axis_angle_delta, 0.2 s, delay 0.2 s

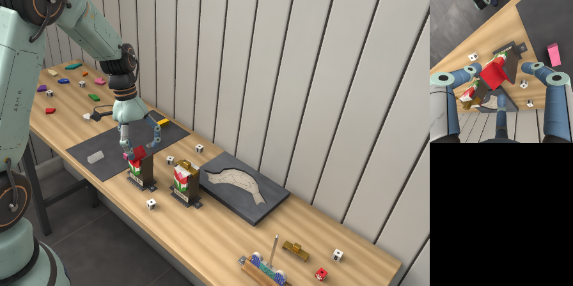R 380 66 118, -2 -28 -96, 88 45 -15, 75, tips 0 -45 147, 40 23 147, -38 23 147. Base. Camera -158 -640 820, 62 50 -61, 67 -74 8

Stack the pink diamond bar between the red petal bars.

position: 1.9 4.8 1.7; rotation: 1.00 -0.05 -0.02 15.6; gripper: 7.4; thumb: 0.0 0.0 0.0; index: -0.1 -0.1 0.0; middle: 0.0 0.0 0.0
base: 0.0 0.0 0.0
